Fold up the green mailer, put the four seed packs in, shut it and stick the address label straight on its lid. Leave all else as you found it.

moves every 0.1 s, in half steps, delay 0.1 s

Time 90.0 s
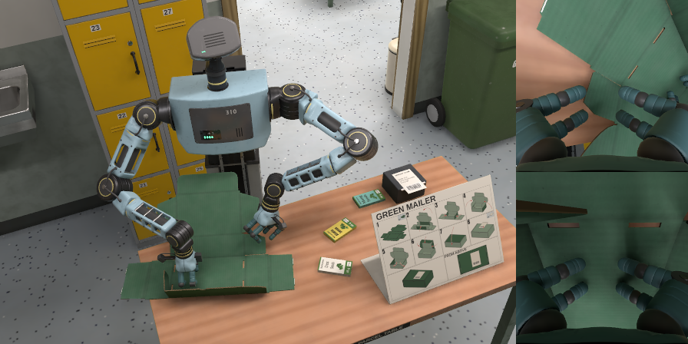C541 R417858526500600499500501600036t519474611i519526610m481526610r481474611e359794575 L478844553472594481422465447036t518526611i519474611m481474611r481526611e561757564

Rm500510505e480450456
Re481436443
R499524504i500510505e486428440
Rm500511505e494426439
Re503424441
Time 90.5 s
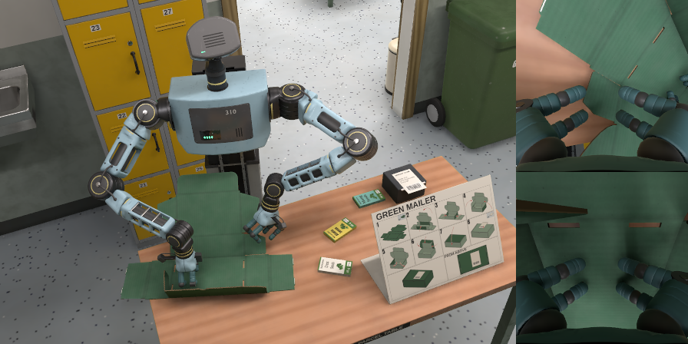C541 R417858526500600499500501600036t519474611i519526610m481526610r481473611e355784567 L478844553472594480422466447036t518526611i519474611m481474611r481526611e561757564

Re513424441
Rt500495502e520424443
Re527424445
R497524505502500499500e536422447
Re551420445
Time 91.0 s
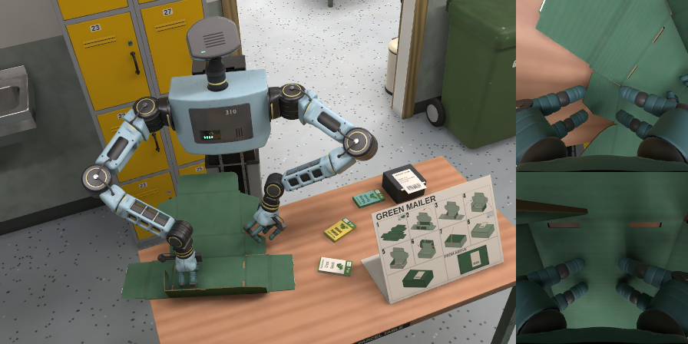C541 R417858526500600499500501600037t519473611i519526611m481526610r481473611e357767555 L478844553472594480422466447036t518526611i519474611m481474611r481526611e561757564

Re554430453
Rm500511505
hold
Rr500496502
hold
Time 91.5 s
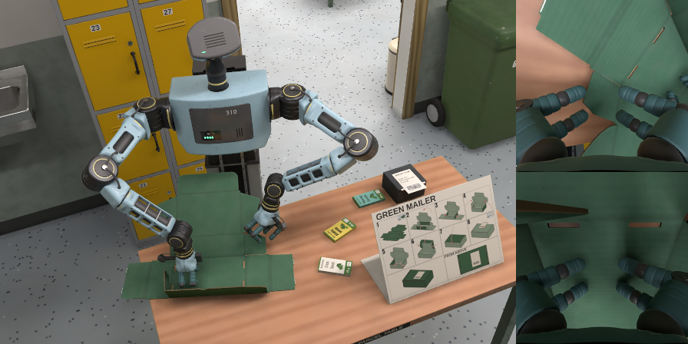C541 R417858526500600500500500600037t519474611i519526611m481526611r481474611e364753547 L478844552472594481422466447036t518526611i519474611m481474611r481526611e561757564

hold
L499516511
L497530519
L491538519
L481534507
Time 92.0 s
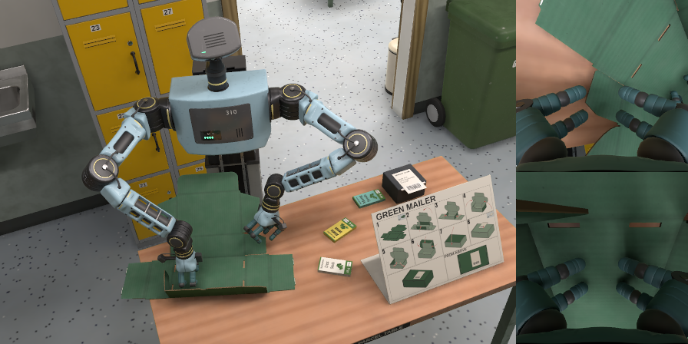C541 R417858526500600500500500600037t519474611i519526611m481526611r481474611e364753547 L478847554471594481422465447036t518526611i519474611m481474611r481526611e561759565

L475526490
L470516479
L476500463501500498500
L481484453504500493500
L483470444507500488500
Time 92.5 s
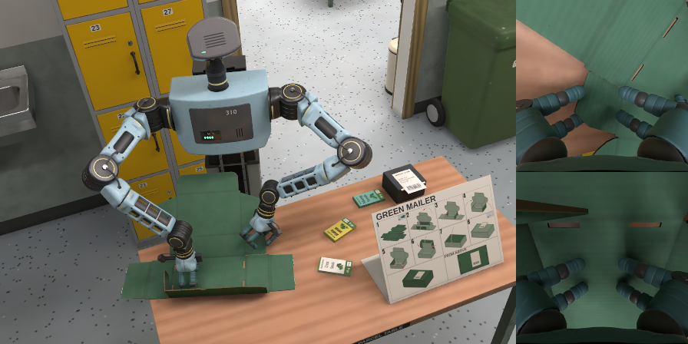C541 R417858526500600500500500600037t519474611i519526611m481526611r481474611e364753547 L474851552472594481422467447038t518526611i519473612m481474611r481526611e556763561

L478468440510500485500
L467470440512500484500e444466453
L459476441512500484500e433470452
L449484447512500484500i500501499
L440492454512500484500
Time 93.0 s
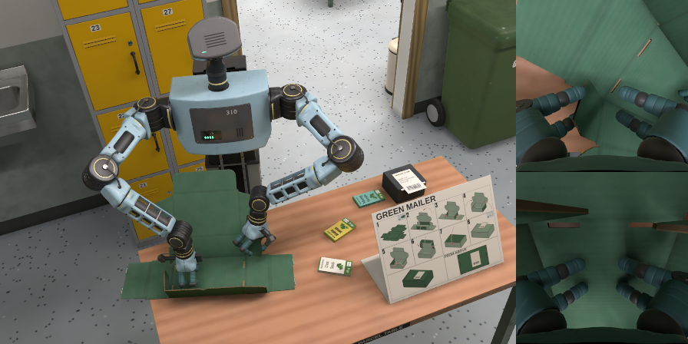C541 R417858526500600500500500600037t519474611i519526611m481526611r481474611e364753547 L470845540483598488419479445036t518526611i519475610m481472612r481526611e548756553

L434500464510498485500
L433504474509498487500m500501499
L433512491509498487500
L433518504509500487500m500501499
L436526517509500487500m500501499
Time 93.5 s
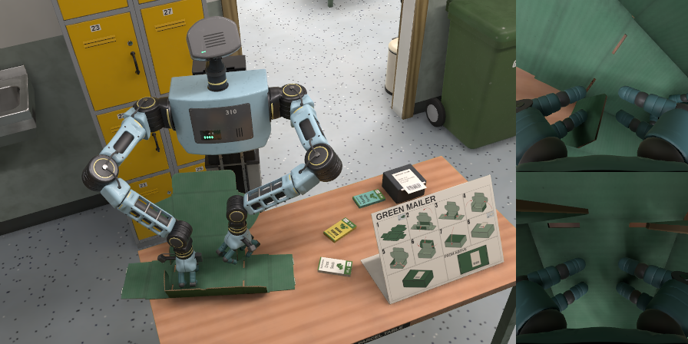C541 R417858526500600500500500600037t519474611i519526611m481526611r481474611e364752547 L457846535493600495418492443036t518526611i519474610m481473611r481526611e531757546

L442534524507500488500m500501499
L452542529
L462546529503500495500
L477534521
L489520511
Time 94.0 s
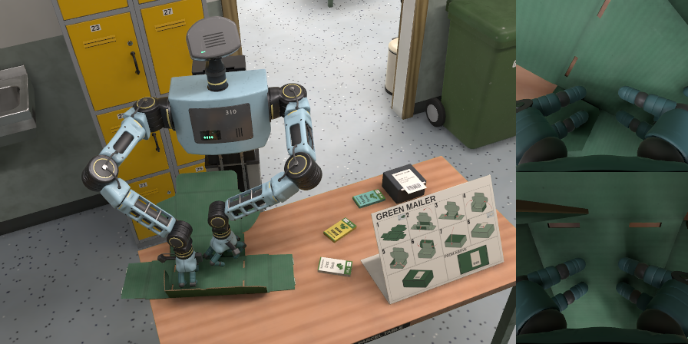C541 R417858526500600500500500600037t519474611i519526611m481526611r481474611e364752547 L447853540500600500417500444036t518526611i519474610m481474610r481526611e516763545

hold
Lm500499501
hold
hold
Lm500498502
L506492492499500502500
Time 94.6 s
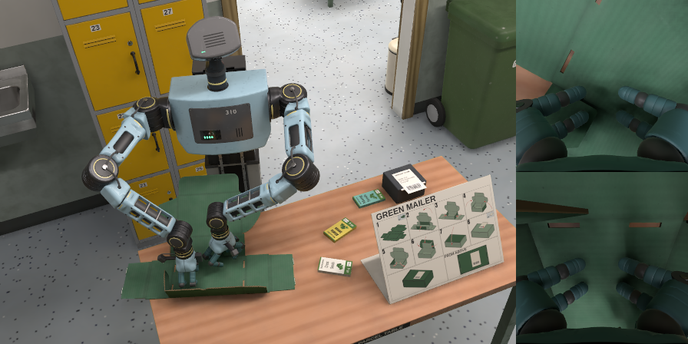C541 R417858526500600500500500600037t519474611i519526611m481526611r481474611e364752547 L446855541500600500417500444036t518526611i519474610m481475609r481526611e514765545

L518474483497500505500
L534460472495500505500m500498502
L548456469494500508500
L555460467494500508500
L562466469494500508500
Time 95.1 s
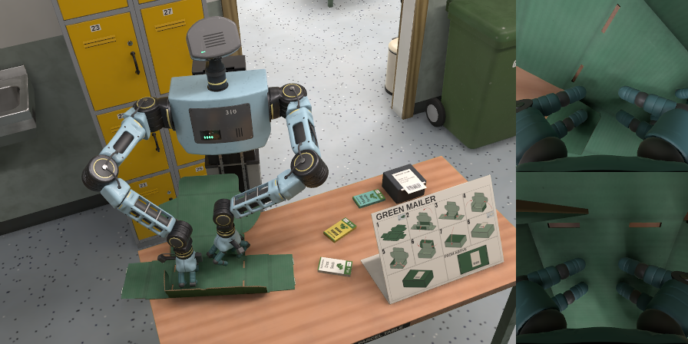C541 R417858526500600500500500600037t519474611i519526611m481526611r481474611e364752547 L452849537496600497418495444036t518526611i519474610m481473612r481526611e520761545

L572476475492500510500m500501499e585466515
L587486485490500515500
L596490487487500522500
L598484480486502526500
L580466458489506528500
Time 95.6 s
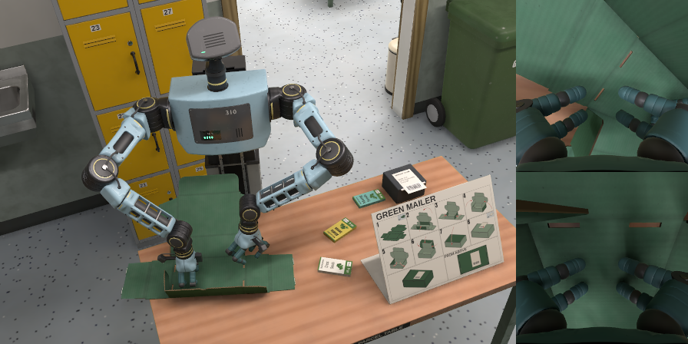C541 R417858526500600500500500600037t519474611i519526611m481526611r481474611e364753547 L468844532485598490419482444036t518526611i519474610m481473611r481526611e539755549

L551442428497510526500
L520424406502514524500
L500412390506516523500
L492414384506518523500
L493424380507520525500
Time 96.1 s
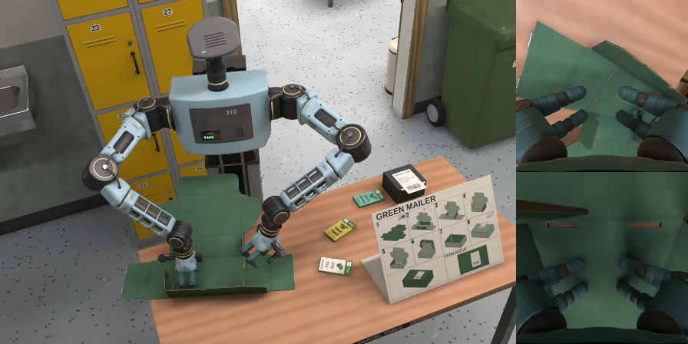C541 R417858526500600500500500600037t519474611i519526611m481526611r481474611e364753547 L476831516467594491419467451036t518526611i519474610m481474611r481526611e554749557

L504466391506518523500
L520528414505512519500
L534586443503508512500
L543624466502506508500
L538630479
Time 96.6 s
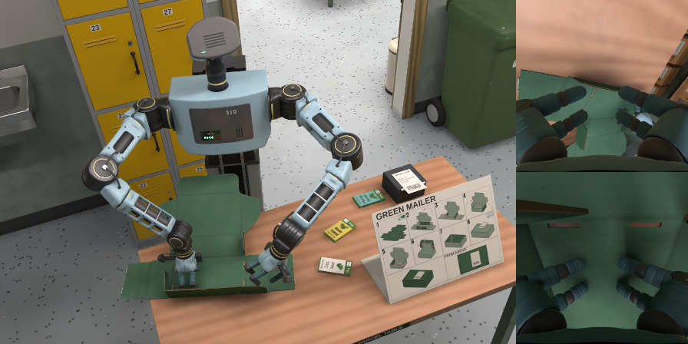C541 R417858526500600500500500600037t519474611i519526611m481526611r481474611e364752547 L479832498454589499420458457036t518526611i519474610m481474611r481526611e549755554

Rr500495503 L528622488499502502500
L515592494
L506556498
L501526502499500498500
hold
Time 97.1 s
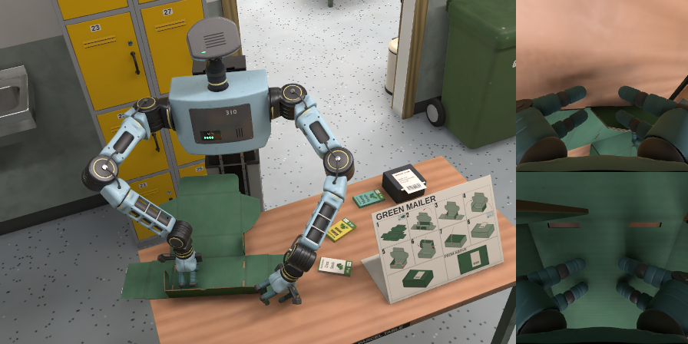C541 R417858526500600500500500600037t519474611i519526611m481526611r481474611e364752547 L483851495452588500420456459036t518526611i519474610m481474611r481526611e543768554

hold
hold
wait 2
L499500519
L498500540e530486511
L497500559e542482518
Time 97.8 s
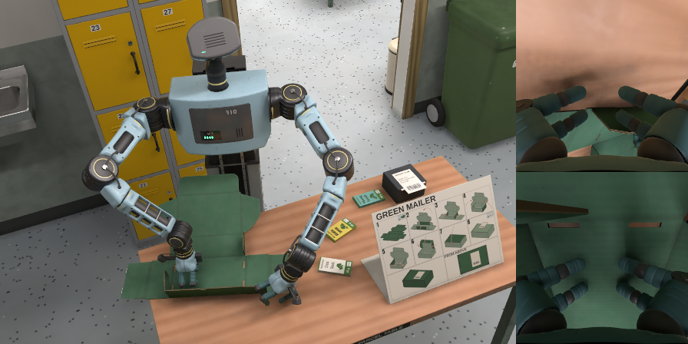C541 R417858526500600500500500600037t519474611i519526611m481526611r481474611e364752547 L483851496453588500420457459036t518526611i519474610m481474611r481526611e543768554

L496500563e540482518
L490502565
L482502563
L469500554
L457500540
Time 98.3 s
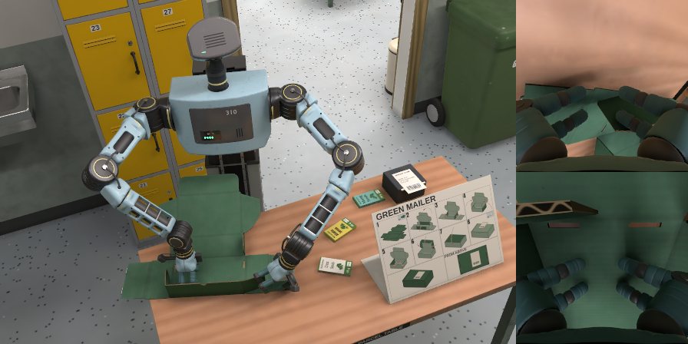C541 R417858526500600500500500600037t519474611i519526611m481526611r481474611e364753547 L482852508453588500420457459036t518526611i519474610m481474611r481526611e551764558

L450500515
L447500489
L449500470
L447500464
L443502474
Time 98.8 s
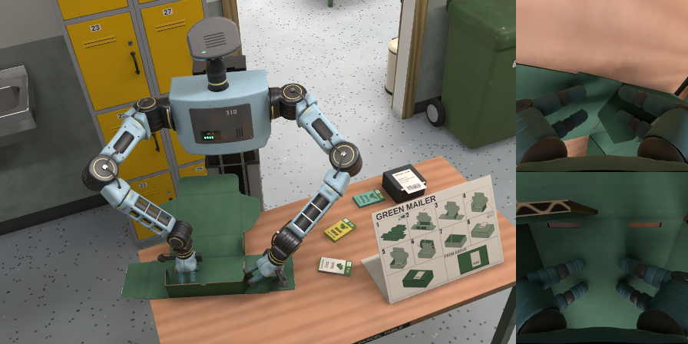C541 R417858526500600500500500600037t519474611i519526611m481526611r481474611e364753547 L474851511453588500420457459036t518526611i519474610m481474611r481526611e548765556

L438502485
L433502497
L435500505
L452500507r500501501
hold
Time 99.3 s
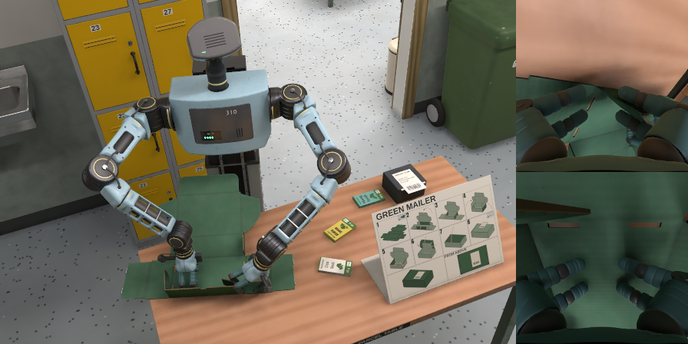C541 R417858526500600500500500600037t519474611i519526611m481526611r481474611e364753547 L462852508452588500420457459036t518526611i519474610m481474611r481526610e538766551

hold
Lr500501500
hold
hold
L520502497
L542502493
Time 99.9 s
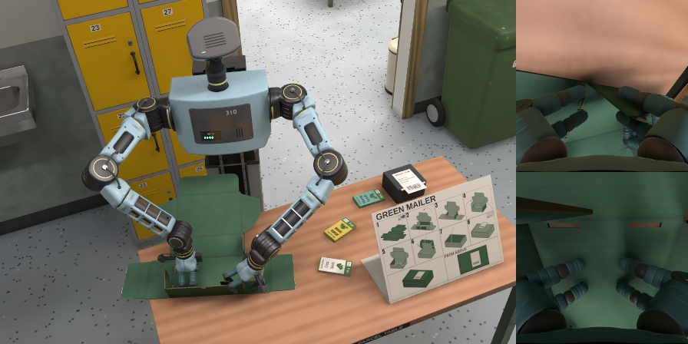C541 R417858526500600500500500600037t519474611i519526611m481526611r481474611e364753547 L458851509453588500420457459036t518526611i519474610m481474611r481527611e537766551

L562502492
L569500494
L570500500
L565496503499502498500
L553478506497508490500e534468510
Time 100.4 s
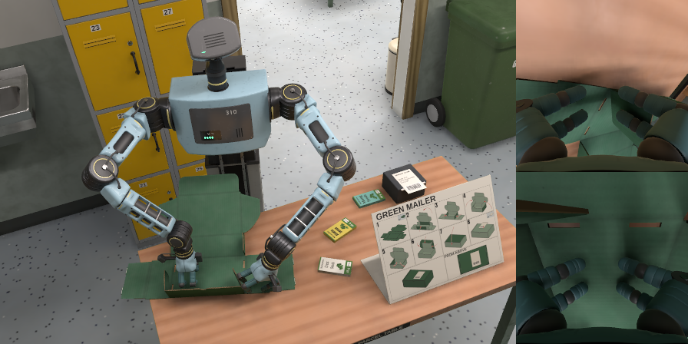C541 R417858526500600500500500600037t519474611i519526611m481526611r481474611e364753547 L471851508453588500420457459036t518526611i519474610m481474611r481527611e544766554

Rm500510506 L541454508494516479500r500500499
L532438512492522471500r500500499
L529432517491524467500r500499500
L532434527491526467500r500500501
L535438536494528469500
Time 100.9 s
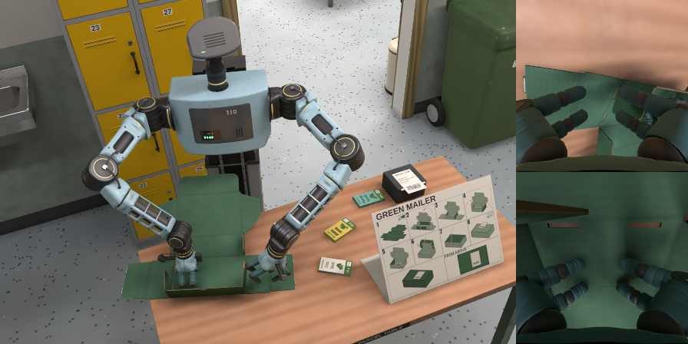C541 R417858526500600500500500600037t519474611i519526611m481526611r481474611e364752547 L480842510466594500410468471036t518526611i519474610m481474611r481526610e549757554

Rm500510505 L538442548494532471500
L540448558495534472500
L543450567495534474500
Ri500509505 L541456568496534476500
L530468550498524484500
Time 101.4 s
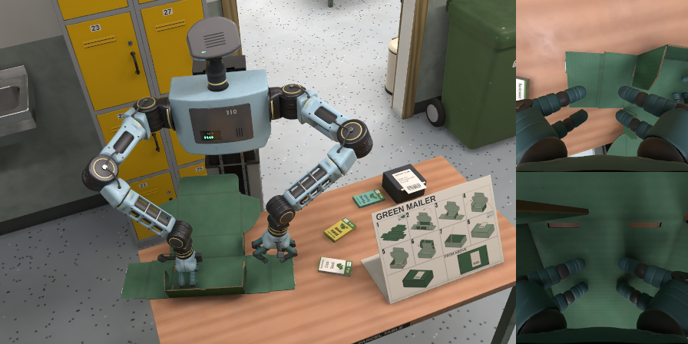C541 R417858526500600500500500600037t519474611i519526611m481526611r481474611e364752547 L489830521485599500401485493036t518526611i519474610m481474611r481526611e555746557

L515482527499514490500
L505494509
hold
hold
hold
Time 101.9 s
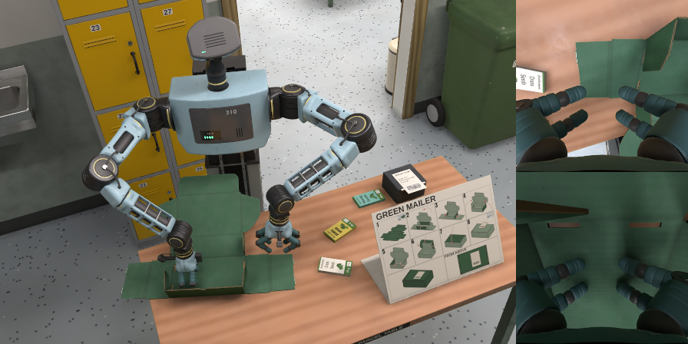C541 R417858526500600500500500600037t519474611i519526611m481527611r481474611e364753547 L492827526491600500400491502036t518526611i519474610m481474611r481526611e558743560

hold
hold
Rt500496503 L496500501
hold
hold
L498500501
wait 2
R497526505 L513536501501500504500
R497528505t500495502 L527572501500500508500
L538604502501500512500e520546520
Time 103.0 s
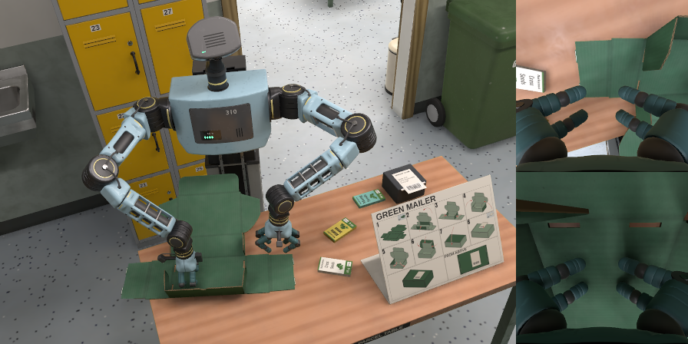C541 R417858526500600500500500600037t519474611i519527611m481527611r481473611e364752547 L492828526490600500400490502036t518526611i519474610m481474611r481526611e558743560

Re501522502 L542612501500500515500e513544517
L532612502e502544506
L521608501498500507500
L508586500
Rm500509505r500496502 L502562499
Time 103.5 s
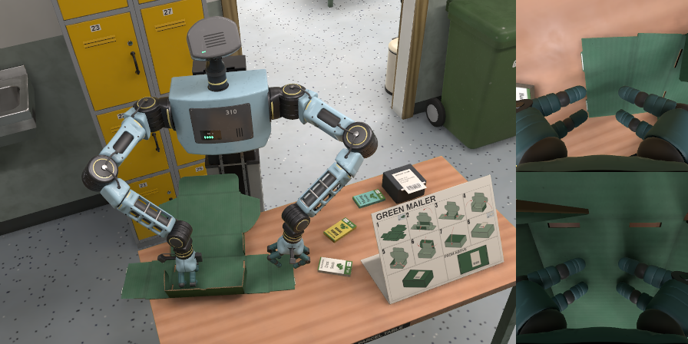C541 R417858526500600500500500600037t519473611i519527611m481527611r481473611e363753547 L499850527483598501402483502036t518526611i519474610m481474611r481526611e560752562

L492534500
L483516498
Rt500496502 L477506500
L477502498r500500499
L481502499
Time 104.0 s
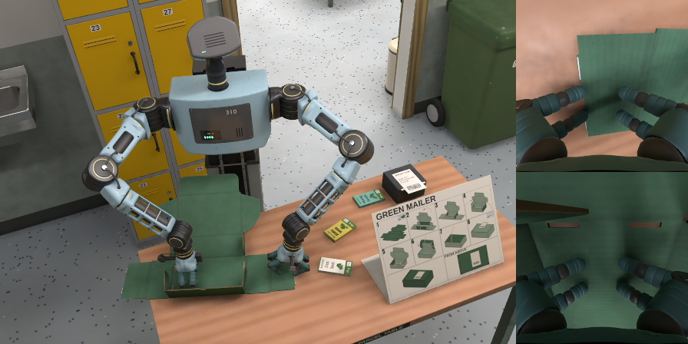C541 R417858526500600500500500600037t519473611i519527611m481527611r481473611e363753547 L498858527482598500402482502036t518526611i519474610m481474611r481526611e557757560

hold
R497528505i500508504
hold
hold
L485500500
L484494500502500499500m500501499
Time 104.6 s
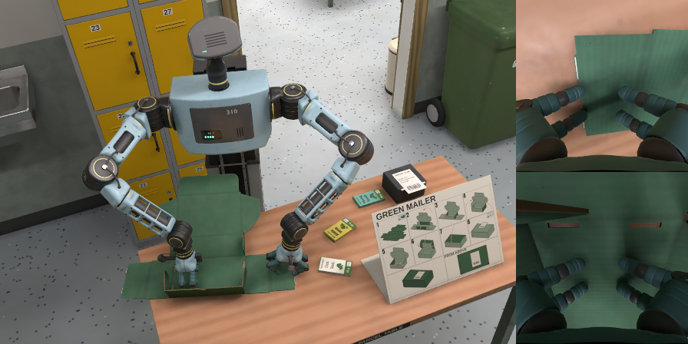C541 R417858526500600500500500600037t519473611i519527611m481527611r481473611e363753547 L497857527483599500401483501037t518526611i519473611m481473611r481526610e556757560

L483488498501500498500
L481482499501500496500m500502498
L481478499i500503497m500503497
L479478499501500496500i500504496m500504496
L479478499500500494500i500505496
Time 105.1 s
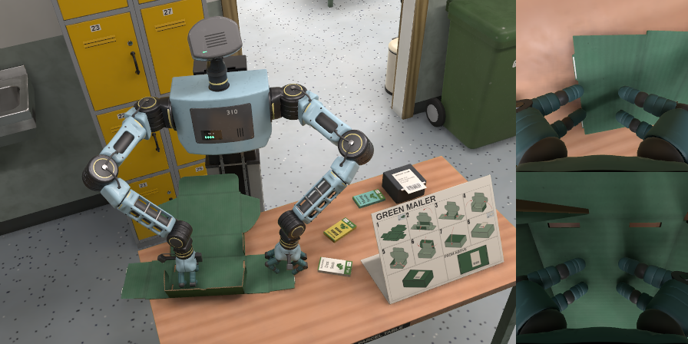C541 R417858526500600500500500600037t519473611i519527611m481527611r481473611e363753547 L496855527486599500401486501039t518526611i519471613m481471613r481526610e556756559

L477478500500502494500i500505495m500505495
L475478500500502494500i500506495m500506495
L473478499500502494500i500506494m500506494
L471478500500500494500
L467476499500500494500i500506494m500506494
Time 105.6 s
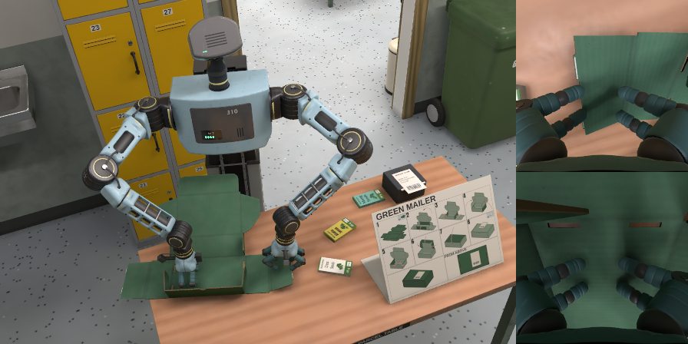C541 R417858526500600500500500600037t519473611i519527611m481527611r481473611e363753547 L495850527491600500400491501038t518526611i519472612m481472612r481526610e555753558

L465476499500502494500
L461476500500502492500
L458480499500502492500
L458482499500500492500i500502498m500502498
L468490498500500494500i500501500m500500501
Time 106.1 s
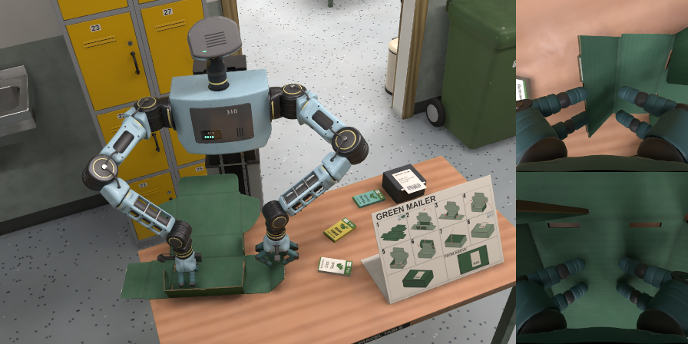C541 R417858526500600500500500600037t519473611i519527611m481527611r481473611e363753547 L490844527498600500400498501033t518526611i519477607m481477606r481526610e551750555

Li500499502m500499502
Rm500508504 Li500498503m500498503
Li500498503m500497503
L494506500i500498503m500497504
Li500498503
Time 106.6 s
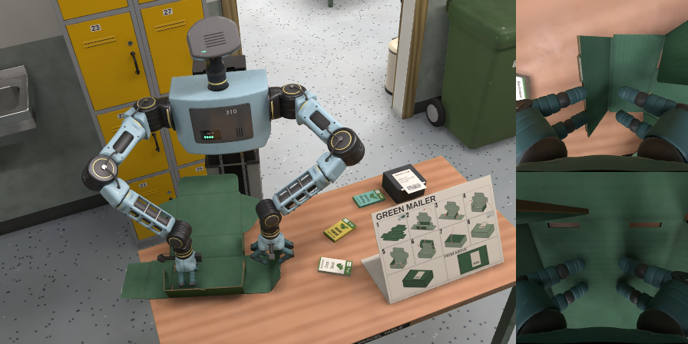C541 R417858526500600500500500600037t519473611i519527611m481527611r481473611e363753547 L488842527500600500400500501034t518526611i519476608m481476608r481526610e548749553

Li500498503m500497503
hold
Lm500499502
Li500500501
hold
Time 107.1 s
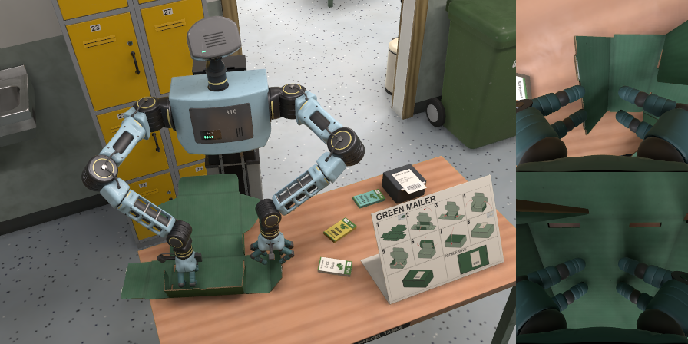C541 R417858526500600500500500600037t519473611i519527611m481527611r481473611e363753547 L488842527501600500400501501038t518526611i519473612m481473612r481526610e548749552

Li500501500
Rr500497502 L506510498502500506500m500501500
Rt500497502 L527512499500500516500i500502499
L549520499500500523500m500502499
L562526500501500527500
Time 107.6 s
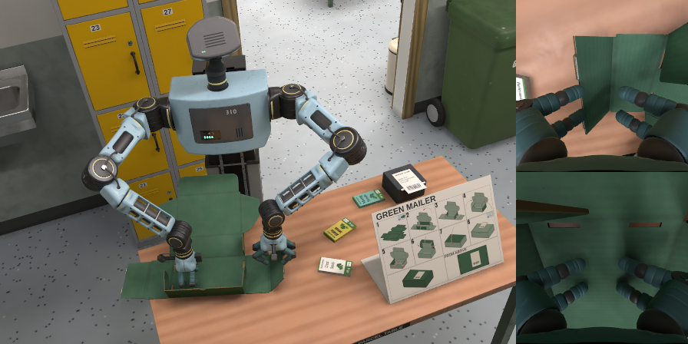C541 R417858526500600500500500600037t519473611i519527611m481527611r481473611e363753547 L490843527496600500400496501038t518526611i519472612m481472612r481526610e550750554

Ri500507504 L562536500500500523500i500501499m500501499e557510549
L549550499501500518500
L529560499
L503560497
L478550494501500502500
